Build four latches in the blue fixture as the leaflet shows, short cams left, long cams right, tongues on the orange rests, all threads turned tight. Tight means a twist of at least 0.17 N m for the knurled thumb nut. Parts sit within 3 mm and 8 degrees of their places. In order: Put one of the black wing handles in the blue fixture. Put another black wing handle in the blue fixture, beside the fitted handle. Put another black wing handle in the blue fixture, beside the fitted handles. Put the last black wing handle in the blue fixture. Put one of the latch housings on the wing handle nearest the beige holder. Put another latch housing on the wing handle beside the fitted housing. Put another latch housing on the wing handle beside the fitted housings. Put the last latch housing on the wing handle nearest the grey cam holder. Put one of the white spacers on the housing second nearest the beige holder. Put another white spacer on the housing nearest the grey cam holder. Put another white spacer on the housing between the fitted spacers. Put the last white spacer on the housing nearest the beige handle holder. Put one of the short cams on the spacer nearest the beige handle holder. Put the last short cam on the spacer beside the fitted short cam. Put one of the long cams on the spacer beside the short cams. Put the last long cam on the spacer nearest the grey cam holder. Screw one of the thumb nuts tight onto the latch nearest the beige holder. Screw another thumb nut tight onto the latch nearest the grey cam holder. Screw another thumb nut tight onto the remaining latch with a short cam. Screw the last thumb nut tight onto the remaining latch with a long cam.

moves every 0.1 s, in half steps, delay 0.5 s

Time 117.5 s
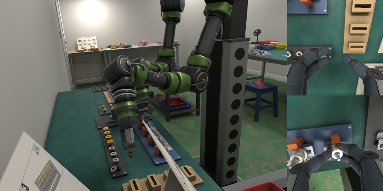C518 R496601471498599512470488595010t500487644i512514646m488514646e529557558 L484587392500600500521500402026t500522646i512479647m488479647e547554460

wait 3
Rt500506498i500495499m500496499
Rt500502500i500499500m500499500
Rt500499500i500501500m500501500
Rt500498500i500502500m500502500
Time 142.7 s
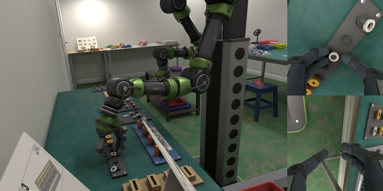C518 R514600574458588478422452460026t500478645i512521647m488521647e599543621 L466607417503600504432505427024t500521645i512480646m488480646e551558470

Lt500501500i500504500m500502500
Lm500499500
Lt500497499i500501500m500503499
Lt500492497i500503498m500506497
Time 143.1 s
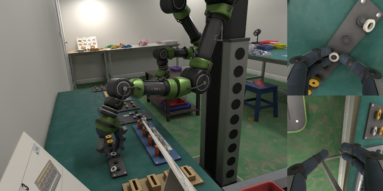C518 R514600574458588478422452460026t500478645i512521647m488521647e599543621 L466607417503600504432505427014t500516645i512485646m488486647e551558470

hold
Li500504498m500506498
Lt500494498
hold
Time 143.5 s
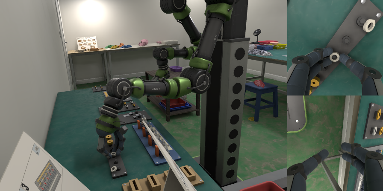C518 R514600574458588478422452460026t500478645i512521647m488521647e599543621 L466607417503600504432505427012t500517645i512487647m488487647e551558470

hold
Lt500494498i500505498m500506498
L502484501
L503460502t500493498
